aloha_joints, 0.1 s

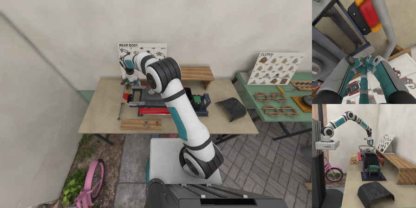R joints -35 46 72 -8 52 39, 651 377 248, 20 0 -98, 98 2 20, 8, tips 0 -11 146, 11 -3 146, 7 10 146, -7 10 147, -11 -4 146. Torso joints 713. Base. Head 0 57. Camera 14 190 906, 54 0 -84, 0 -100 0
[-0.608, 0.808, 1.260, -0.146, 0.913, 0.673, 0.05, 0.000, -0.011, 0.146, 0.011, -0.003, 0.146, 0.007, 0.010, 0.146, -0.007, 0.010, 0.147, -0.011, -0.004, 0.146, 0.713, 0.000, 0.000, 0.000, 0.001, 0.996]

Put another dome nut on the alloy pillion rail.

[-0.603, 0.842, 1.236, -0.150, 0.894, 0.672, 0.00, 0.000, -0.002, 0.141, -0.002, 0.001, 0.138, -0.003, -0.001, 0.137, 0.001, -0.004, 0.137, 0.003, 0.003, 0.137, 0.713, 0.000, 0.000, 0.000, 0.001, 0.996]
